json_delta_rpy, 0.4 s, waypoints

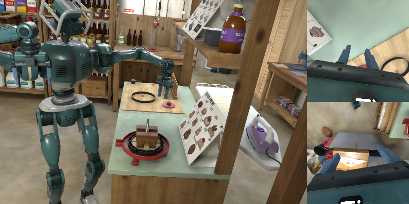R 372 -239 409, 0 0 -100, 26 97 0, 110. L 260 542 174, 3 -11 -99, -98 -22 -1, 41. Base. Camera 1443 -400 798, -73 54 -41, 56 82 9

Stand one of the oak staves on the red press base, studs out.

{"right": {"position": {"x": -0.1, "y": -0.1, "z": -0.4}}, "left": {"position": {"x": -110.1, "y": 103.0, "z": 0.5}, "rotation": {"roll": 2.9, "pitch": 0.6, "yaw": 17.9}, "grip": 0.35}, "base": {"forward": 0.1, "left": 0.0, "turn_left": 0.0}}
